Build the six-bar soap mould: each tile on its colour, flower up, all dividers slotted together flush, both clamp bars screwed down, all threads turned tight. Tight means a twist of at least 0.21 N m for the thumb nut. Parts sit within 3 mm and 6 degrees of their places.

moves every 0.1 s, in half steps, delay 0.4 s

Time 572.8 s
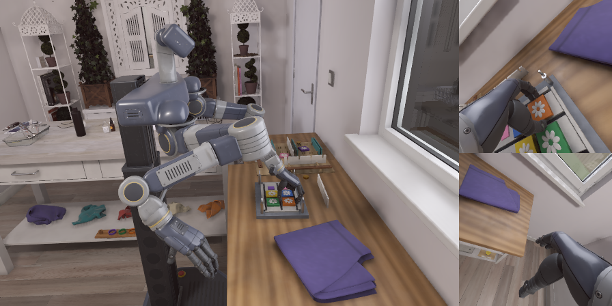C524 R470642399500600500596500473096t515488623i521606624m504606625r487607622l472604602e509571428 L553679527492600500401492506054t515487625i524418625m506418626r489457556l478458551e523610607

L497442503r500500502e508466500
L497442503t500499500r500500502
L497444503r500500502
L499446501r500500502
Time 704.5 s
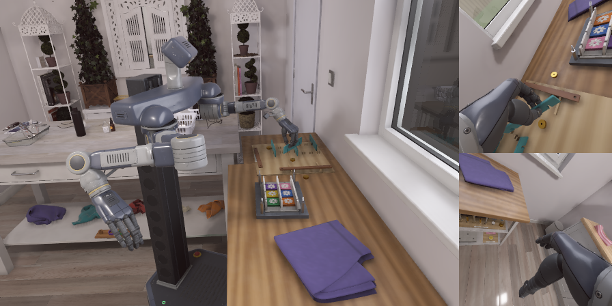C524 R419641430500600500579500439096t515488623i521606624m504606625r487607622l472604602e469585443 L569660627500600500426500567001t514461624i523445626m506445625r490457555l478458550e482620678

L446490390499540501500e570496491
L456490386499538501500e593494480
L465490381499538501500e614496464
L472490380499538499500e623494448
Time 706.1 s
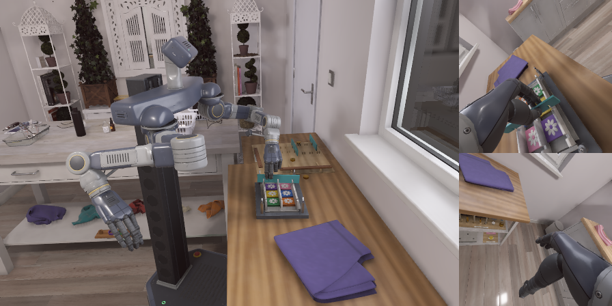C524 R419641430500600500579500439096t515488623i521606624m504606625r487607622l472604602e468585443 L535664552498600500507501600001t514461624i523445626m506445625r490457555l478458550e527622654

L500498503
hold
hold
Lt502480492
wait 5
L499502501
L500506500499498499500
L501508501497496497500
L501508501496496496500
L500508503497496497500
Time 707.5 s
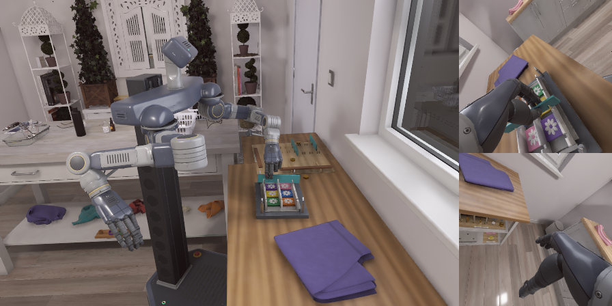C524 R419641430500600500579500439096t515488623i521606624m504606625r487607622l472604602e468585443 L536664552499600499507501600001t514461624i523445626m506445625r490457555l478458550e526622654

L499506501
L499504501
L499504501
L499506501
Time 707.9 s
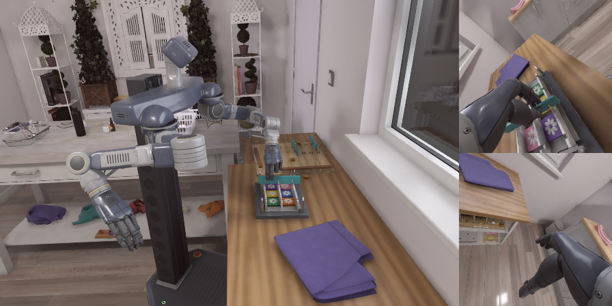C524 R419641430500600500579500439096t515488623i521606624m504606625r487607622l472604602e468585443 L536665552500600498505502600001t514461624i523445626m506445625r490457555l478458550e525624655

L499510501
L500510503
L499510501
L499510501
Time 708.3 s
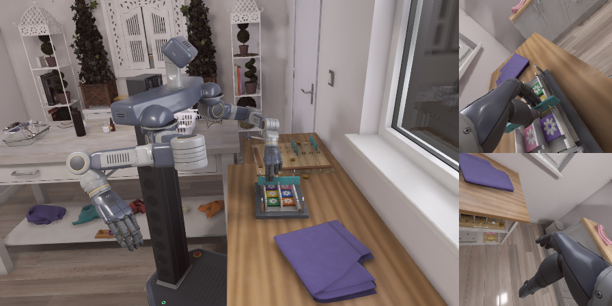C524 R419641430500600500579500439096t515488623i521606624m504606625r487607622l472604602e468585443 L536667552501600497504503600001t514461624i523445626m506445625r490457555l478458550e524625655

L499510501
L499510501
L499510501
L499510501
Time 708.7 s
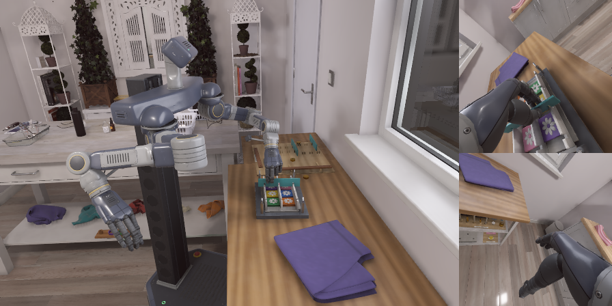C524 R419641430500600500579500439096t515488623i521606624m504606625r487607622l472604602e468585443 L536669552501600497504502600001t514461624i523445626m506445625r490457555l478458550e524626655

L499510501
L499510501
L499510501
L500510503
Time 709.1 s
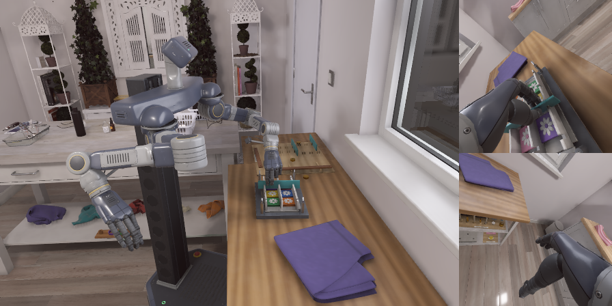C524 R419641430500600500579500439096t515488623i521606624m504606625r487607622l472604602e468585443 L536672552501600497504502600001t514461624i523445626m506445625r490457555l478458550e523627655

L501510501
L500508500
L497504500
L499502501
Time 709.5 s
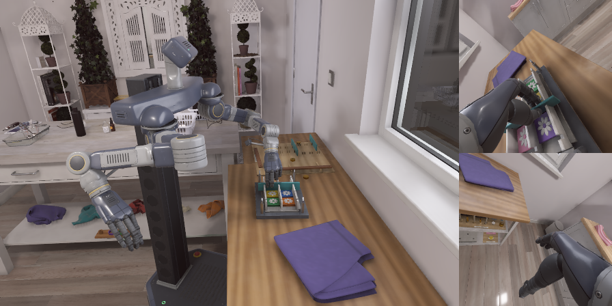C524 R419641430500600500579500439096t515488623i521606624m504606625r487607622l472604602e468585443 L536674552501600497504503600001t514461624i523445626m506445625r490457555l478458550e522629655

hold
hold
hold
hold
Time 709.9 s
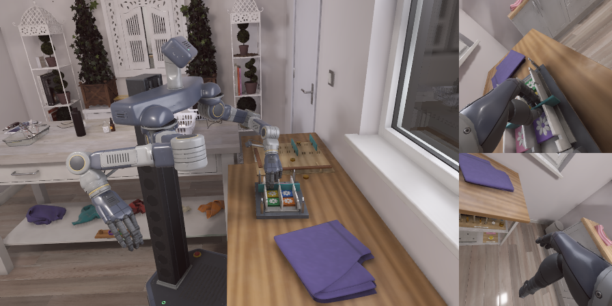C524 R419641430500600500579500439096t515488623i521606624m504606625r487607622l472604602e468585443 L536676552501600497504503600001t514461624i523445626m506445625r490457555l478458550e522630655

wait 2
Lt501490496i499506498m500505497
L499500501t499500500i500501500m500501500
L499498501t500501500i500498500m500498500
Lt500502500i500497500m500497500
L499494501t500503500i500496500m500496500e506490500
L499490501t500506500i500494500m500494500r500501502l500501501
L499488501t501505500m500496500r500504504l501502505
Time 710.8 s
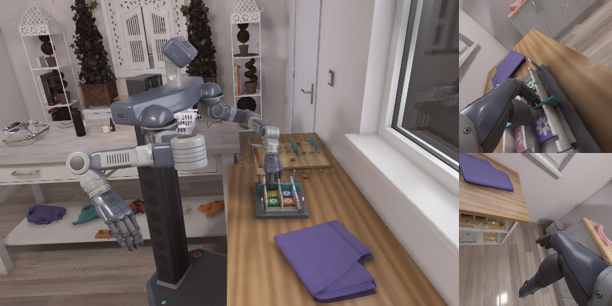C524 R419641430500600500579500439096t515488623i521606624m504606625r487607622l472604602e469585443 L536676552501600497504503600003t514462624i524445626m506444625r490457555l478458550e522630655

L500484503r500501505l500502504
L501470504r500501503l501502506
L506460513500498500500r500499505
L527464548500486500500l501500504
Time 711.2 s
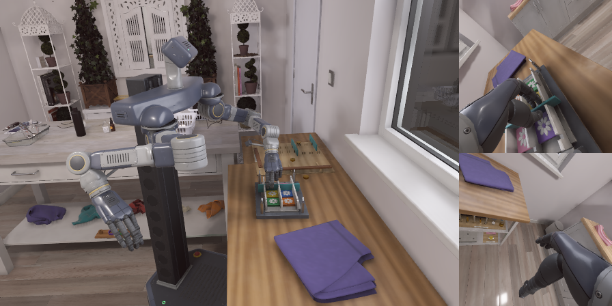C524 R419641430500600500579500439096t515488623i521606624m504606625r487607622l472604602e468585443 L536675552501600497504503600012t514467624i524440626m506439625r490457556l478459551e522628655

L550474582500472500500l500500502e446482554
L560488602501466501500r500500502l500500502e434486558
L566498608501464501500l500500501e430494550
L567502607500464500500e433496539
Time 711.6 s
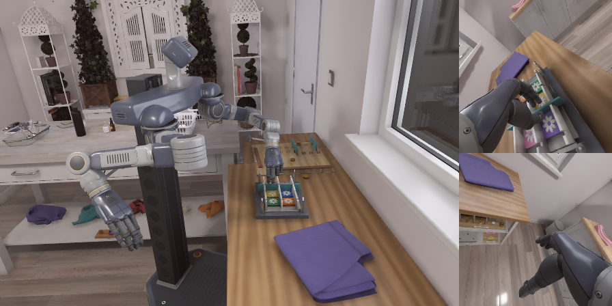C524 R419641429500600500579500439096t515488623i521606624m504606625r487607622l472604602e468585443 L539667557501600498499502600016t515469624i524437626m506438625r490459563l479461558e521625658

L567504607501462499500r500501501
L567504607503462500500
L566504605501464501500e461496517
L566504605500464500500e471492513
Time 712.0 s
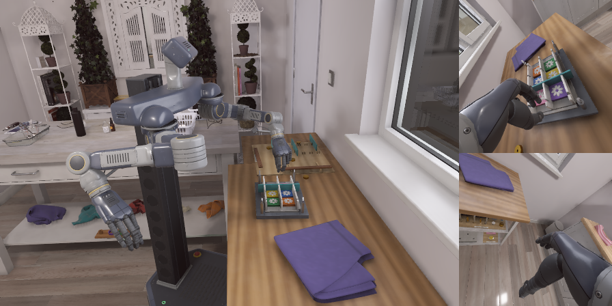C524 R419641430500600500579500439096t515488623i521606624m504606625r487607622l472604602e468585443 L552666577501600498476502597016t515469624i524437626m506438625r490459565l478461560e509623668

L566502608501464499500e478494509
L566502608503464500500e488494505
L567502607503462500500e496492504
L567504607501462499500e504492502
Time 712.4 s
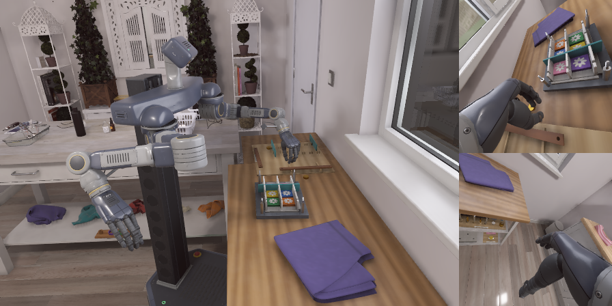C524 R419641430500600500579500439096t515488623i521606624m504606625r487607622l472604602e469585443 L569667603501600499446502584016t515469624i524437626m506438625r490460566l479461560e495622674

L566502605500464500500e510494499
L566502605500464500500e519490497
L566502605501464499500e527490494
L566502605503464500500e533488492
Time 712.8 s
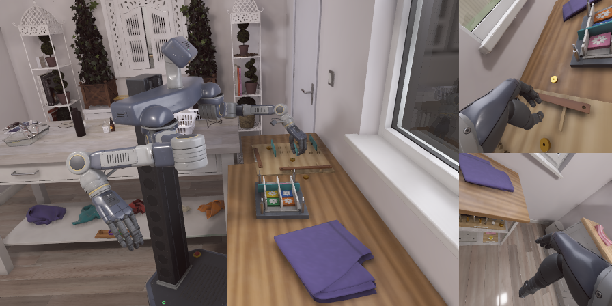C524 R419641430500600500579500439096t515488623i521606624m504606625r487607622l472604602e469585443 L584668627501600500425501566016t515469624i524437626m506438625r490460566l479461560e494621675

L567502604503462500500e543486488
L567502604501462499500e550482484
L566502602501464499500
L559504595501466499500
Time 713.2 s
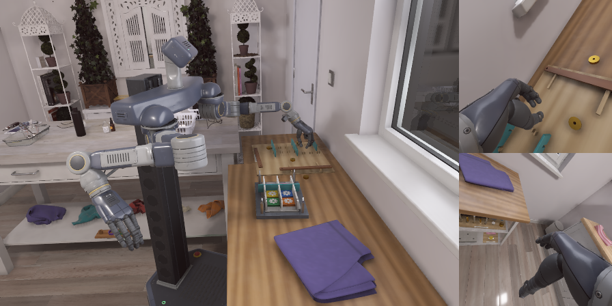C524 R419641430500600500579500439096t515488623i521606624m504606625r487607622l472604602e469585443 L599669651500600500410500543016t515469624i524437626m506438625r490460566l479461560e500619674

L553508582501470499500
L541510563501478499500
L528512542501486499500
L515510522501492499500
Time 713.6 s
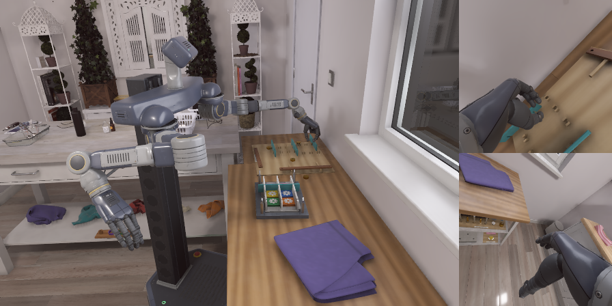C524 R419641430500600500580500439096t515488623i521606624m504606625r487607622l472604602e469585443 L612669671499600500402499519016t515469624i524437626m506438625r490460566l479461560e509616670

L504506507
hold
hold
hold
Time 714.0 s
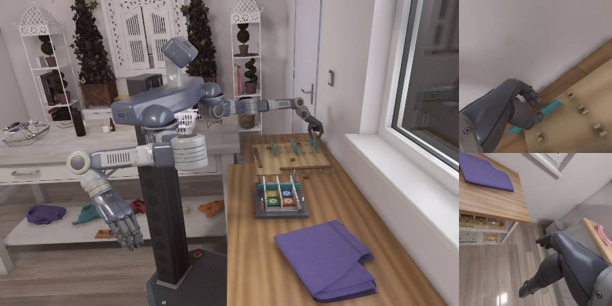C524 R419641430500600500579500439096t515488623i521606624m504606625r487607622l472604602e468585443 L620672684499600500400499504016t515469624i524437626m506438625r490460566l479461560e521615662

hold
hold
L499498499
L497498497
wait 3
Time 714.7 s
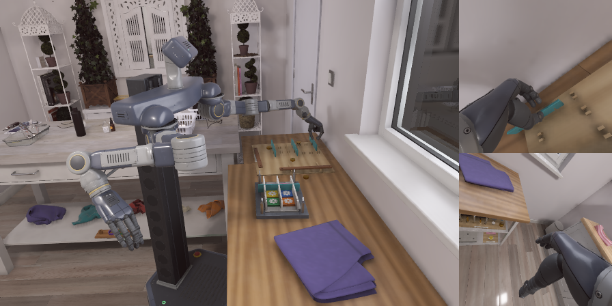C524 R419641430500600500579500439096t515488623i521606624m504606625r487607622l472604602e468585443 L620673684500600500400500503016t515469624i524437626m506438625r490460566l479461560e522615661

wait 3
L497502500
L497508500
L497516500
L496518501
L497520500
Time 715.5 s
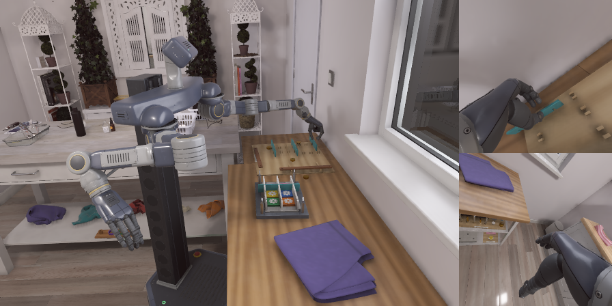C524 R419641430500600500579500439096t515488623i521606624m504606625r487607622l472604602e468585443 L620673684500600500400500503016t515469624i524437626m506438625r490460566l479461560e522615661

L497518500
L497516500500498500500
L497512500
L497508500
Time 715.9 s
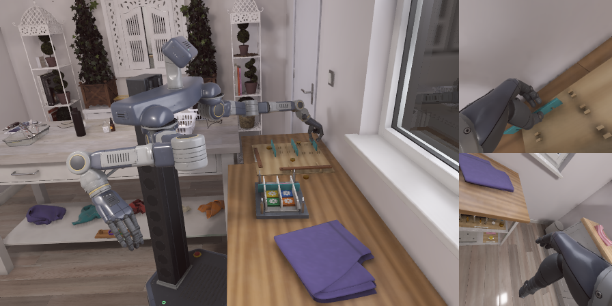C524 R419641430500600500579500439096t515488623i521606624m504606625r487607622l472604602e468585443 L620676684500600500400500503016t515469624i524437626m506438625r490460566l479461560e522617661

L497504500
hold
hold
hold
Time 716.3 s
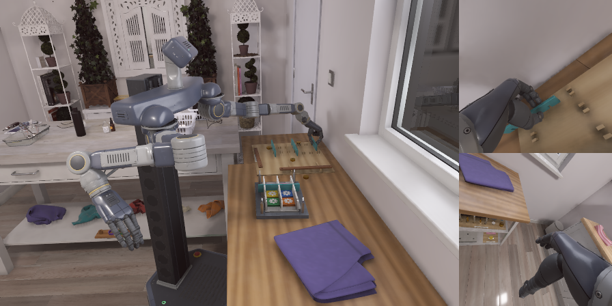C524 R419641430500600500579500439096t515488623i521606624m504606625r487607622l472604602e468585443 L620680684500600500400500503016t515469624i524437626m506438625r490460566l479461560e523618660

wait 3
Lt500495500i500506499m501504500
hold
Lt500495500i500506500m500504500
Lt500495500i500504500m500505500
Lt500496500i500504500m500505500
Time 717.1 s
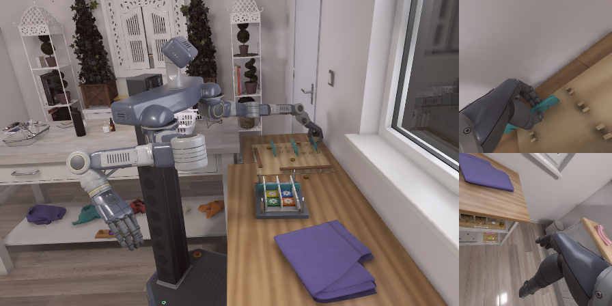C524 R419641430500600500579500439096t515488623i521606624m504606625r487607622l472604602e468585443 L620681684500600500400500503016t515469624i524438626m506438625r490460566l479461560e523619659

Lt500499500i500501500m500505500
Lt500496498i499502499m500501499
Lt501487495i498505498m499504497r500500498l500500498
Lt502479492i498509497m499507496r500500497l501500497
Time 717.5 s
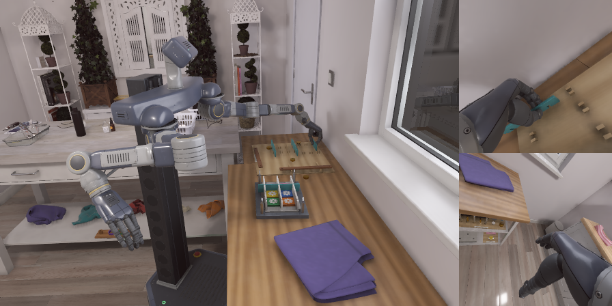C524 R419641430500600500579500439096t515488623i521606624m504606625r487607622l472604602e468585443 L620681684500600500400500503004t515463625i524444626m507444625r490460566l479461560e523619659

Lt503479491i498510496m499510495
Lt503480492r500500497l501499497
Lr500500497
Li498510496l500500498
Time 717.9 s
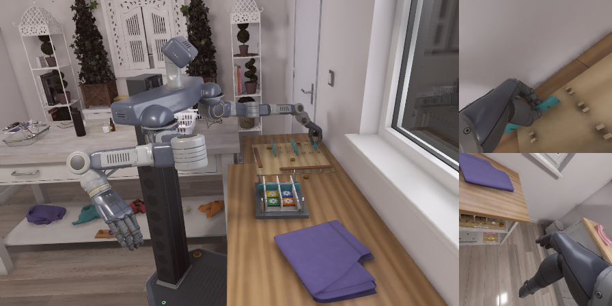C524 R419641430500600500579500439096t515488623i521606624m504606625r487607622l472604602e468585443 L620681684500600500400500503001t515461624i523445625m506445625r490460564l479461558e523619659

Lr500500497l500500498
hold
L499494499r499499497l500499498
L499488499
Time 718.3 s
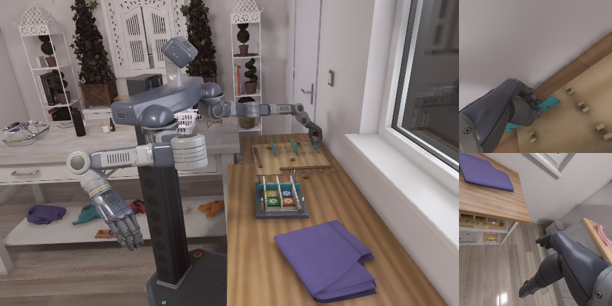C524 R419641430500600500579500439096t515488623i521606624m504606625r487607622l472604602e468585443 L620681684500600500400500503001t515461624i523445625m506445625r491460561l479460555e523619659

L497478500
L496464498t502481492r500499498l500499498e494480514
L488452481500506500500e476478527
L471444453500516500500e451484542
L454450428500522500500r500498499e438494545
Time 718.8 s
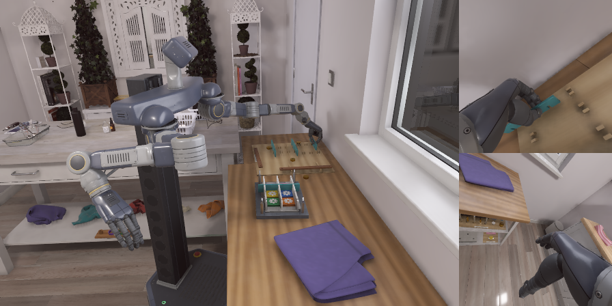C524 R419641430500600500579500439096t515488623i521606624m504606625r487607622l472604602e468585443 L620680684500600500400500503001t515461624i523445625m506445625r490459558l479459553e523618660

L445464410499528499500e437502538
L440478398497532500500e442508528
L438486394497534500500e452508522
L437488392499534501500e460508515
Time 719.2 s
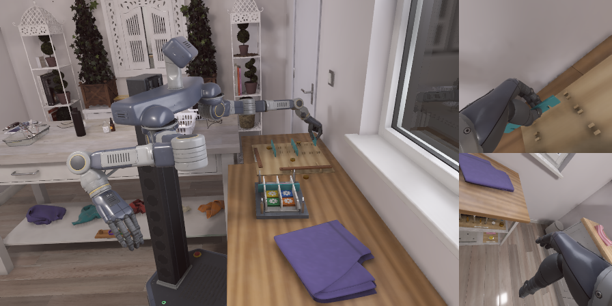C524 R419641430500600500579500439096t515488623i521606624m504606625r487607622l472604602e468585443 L616669677500600500401500510001t515461624i523445625m506445625r490458556l478458551e513615668

L437488392499534501500e467508511
L436488394497534500500e474508507
L436488394497532500500e483506505
L438486394500532500500e491502502
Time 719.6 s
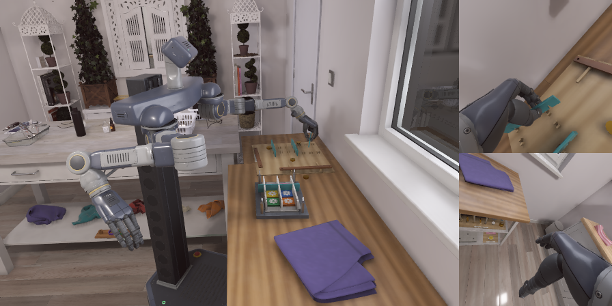C524 R419641430500600500579500439096t515488623i521606624m504606625r487607622l472604602e468585443 L605665658500600500405500531001t515461624i523445625m506445625r490457555l478458551e503616673

L438486394500534500500e497506500
L437486395497534500500e507502496
L438488397497534500500e510502496
L438488397499532501500e520502492
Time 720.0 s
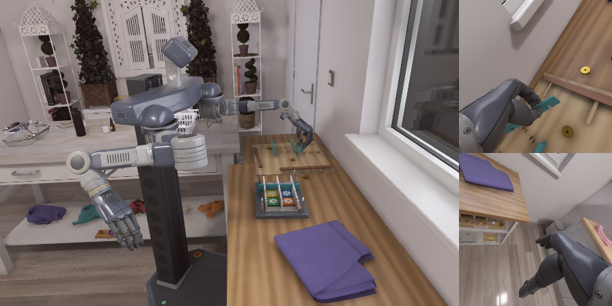C524 R419641430500600500579500439096t515488623i521606624m504606625r487607622l472604602e469585443 L589662631500600499417501556001t515461624i523445625m506445625r490457555l478458551e496617675

L438488394499532501500e530500489
L438488394497534500500e538498485
L438486397497534500500e545496481
L438486397499532501500e555496474
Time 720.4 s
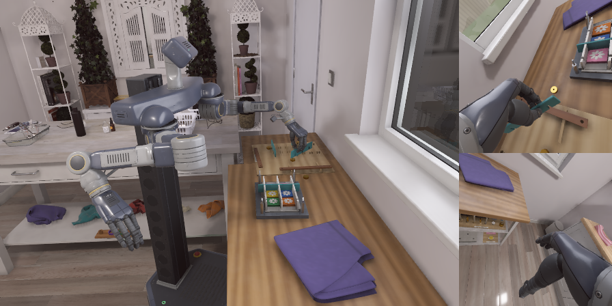C524 R419641430500600500579500439096t515488623i521606624m504606625r487607622l472604602e469585443 L577660611501600499432501573001t515461624i523445625m506445625r490457555l478458551e497617675

L438488397499532501500e562494468
L438488397497532500500e567494458
L437486395497532500500e572494448
L437488395499532501500e577494439
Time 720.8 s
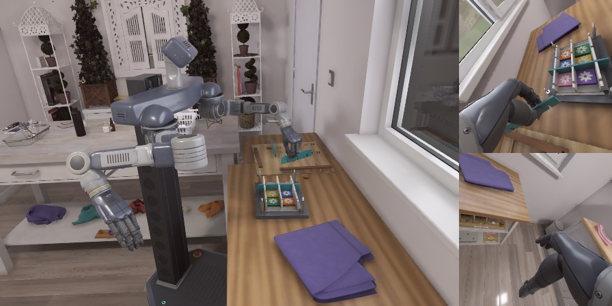C524 R419641430500600500579500439096t515488623i521606624m504606625r487607622l472604602e469585443 L564657587500600498453502588001t515461624i523445625m506445625r490457555l478458551e505617672

L438492397499532501500e576494429
L441500402497532500500e567498422
L449516414499528499500
L461534436499522499500
